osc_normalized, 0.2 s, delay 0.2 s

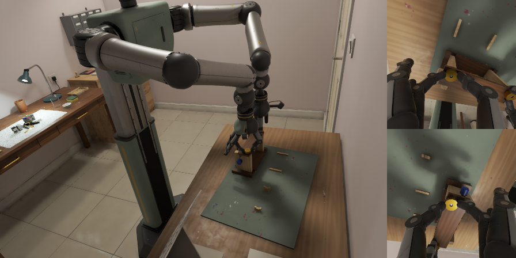R 502 -5 132, 1 0 -100, -94 -35 -1, 20, tips 0 -20 144, 23 86 142, 0 18 146, -23 81 144. L 509 149 133, 0 0 -100, 26 -96 0, 20, tips 0 20 144, 23 -80 144, 0 -18 146, -23 -81 144. Base. Camera 814 -811 762, -49 71 -51, 86 49 -15

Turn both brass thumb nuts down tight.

[0.005, -0.001, -0.001, 0.001, 0.000, -0.658, 0.92, 0.000, 0.000, 0.000, 0.000, 0.000, 0.000, 0.000, 0.000, 0.000, 0.000, 0.000, 0.000, 0.000, 0.000, 0.000, 0.001, 0.000, -0.657, 0.91, 0.000, 0.000, 0.000, 0.000, 0.000, 0.000, 0.000, 0.000, 0.000, 0.000, 0.009, 0.004, 0.000, 0.000, 0.000]
